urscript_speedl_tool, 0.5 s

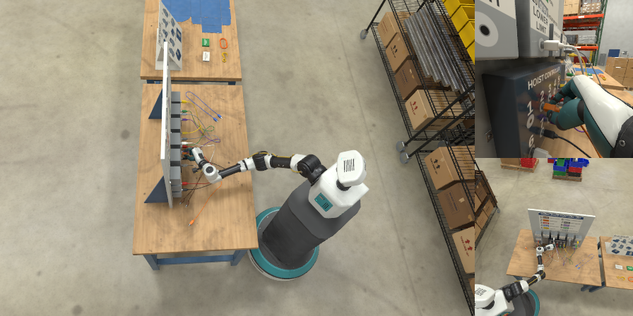R -96 1812 941, -70 63 32, -5 -50 86, 1, tips 13 36 123, 16 59 126, 7 45 63, -10 43 56, -22 42 51. Base. Camera 1968, 11 88 45, 99 -12 0

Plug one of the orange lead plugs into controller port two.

speedl(in_tool([-0.018, 0.009, -0.015, 0.00, 0.00, 0.00]), a=5)
rq_move(255)
set_thumb([0.000, 0.000, 0.000])
set_index([0.000, 0.000, 0.000])
set_middle([0.000, 0.000, 0.000])
set_ring([0.000, 0.000, 0.000])
set_little([0.000, 0.000, 0.000])
set_base([0.001, 0.000, 0.004])
